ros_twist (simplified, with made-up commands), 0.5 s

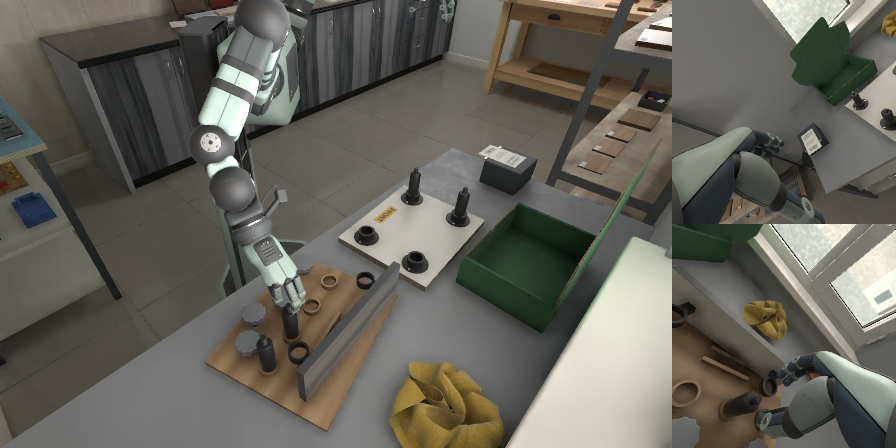R 227 -680 141, 1 1 -100, 71 -70 0, 47, tips 12 9 105, 20 69 105, 5 69 106, -9 34 56. L 491 43 423, 0 1 -100, -91 41 1, 81, tips 13 10 103, 18 -89 104, 3 -89 105, -11 -90 102. Base. Camera 357 -1107 669, -7 76 -65, 100 9 0

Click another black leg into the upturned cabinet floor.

right_twist: {linear: {x: 0.000, y: -0.003, z: -0.013}, angular: {x: -0.01, y: 0.00, z: -0.04}}
right_gripper: {position: 0.047}
right_thumb: {thumb_x: 0.000, thumb_y: 0.000, thumb_z: 0.000}
right_index: {index_x: 0.000, index_y: 0.000, index_z: 0.000}
right_middle: {middle_x: 0.000, middle_y: 0.000, middle_z: 0.000}
right_ring: {ring_x: 0.000, ring_y: 0.000, ring_z: 0.000}
left_twist: {linear: {x: 0.000, y: 0.000, z: 0.000}, angular: {x: 0.00, y: 0.00, z: 0.00}}
left_gripper: {position: 0.081}
left_thumb: {thumb_x: 0.000, thumb_y: 0.000, thumb_z: 0.000}
left_index: {index_x: 0.000, index_y: 0.000, index_z: 0.000}
left_middle: {middle_x: 0.000, middle_y: 0.000, middle_z: 0.000}
left_ring: {ring_x: 0.000, ring_y: 0.000, ring_z: 0.000}
cmd_vel: {linear: {x: 0.000, y: 0.000}, angular: {z: 0.000}}
